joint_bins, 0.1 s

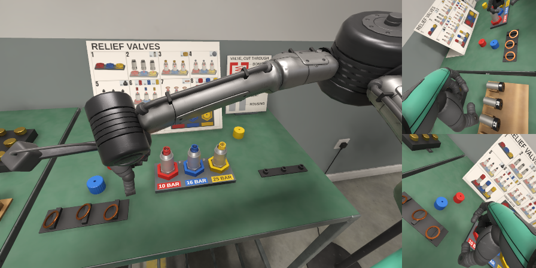R joints 116 30 -103 123 64 -82 97, 436 -3 103, -1 -1 -100, 100 1 -1, 27, tips 16 18 107, 17 75 107, 6 44 74, -10 40 65, -21 39 59. L joints 116 75 -101 86 122 -71 -51, 521 361 153, 0 0 -100, -51 86 0, 13, tips 17 -27 107, 17 -67 108, 6 -43 74, -10 -41 66, -22 -40 59. Torso joints 221. Base. Head -22 31. Camera 151 -33 432, 71 -32 -63, -37 -93 6

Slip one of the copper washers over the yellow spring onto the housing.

122 119 126 123 122 130 133 76 128 128 128 128 128 128 128 128 128 128 128 128 128 128 128 128 128 128 129 128 128 128 35 128 128 128 128 128 128 128 128 128 128 128 128 128 128 128 128 128 128 128 128 128
